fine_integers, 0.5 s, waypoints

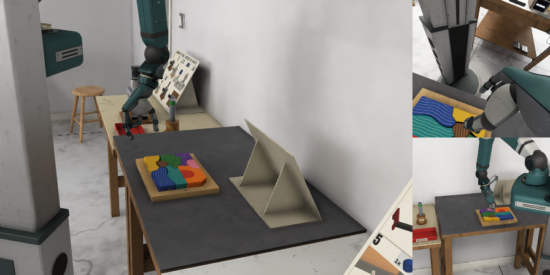R 312 -180 141, -19 -40 -90, -37 88 -31, 40, tips 15 9 124, 15 84 126, 7 43 74. Base. Camera -734 -574 557, 92 18 -36, 20 -98 4
31160,-17955,14074,4790,-27849,5410,4006,1489,875,12450,1532,8445,12590,660,4317,7423,0,0,0

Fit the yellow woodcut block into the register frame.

27983,-15599,17018,4949,-27746,5408,4022,1506,863,12450,1535,8467,12590,660,4324,7359,17,0,1
